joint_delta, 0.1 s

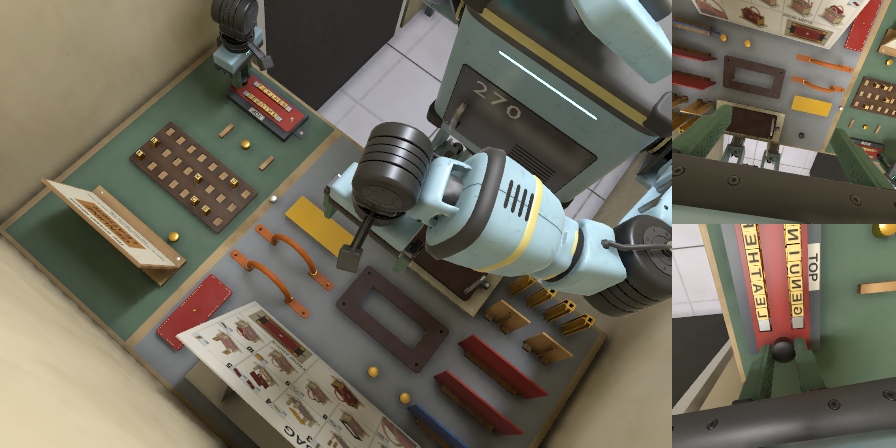R joints 67 103 -96 115 79 -51 -83, 215 -550 44, 1 0 -100, 99 13 1, 24. L joints 117 -2 -81 66 -78 104 -109, 459 -61 398, 0 0 -100, 0 -100 0, 110. Torso joints 504. Base. Camera 726 27 1115, -33 -17 -93, -63 77 9

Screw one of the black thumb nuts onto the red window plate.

R511502492501504499760476 L502501501501500501501500 B500500500
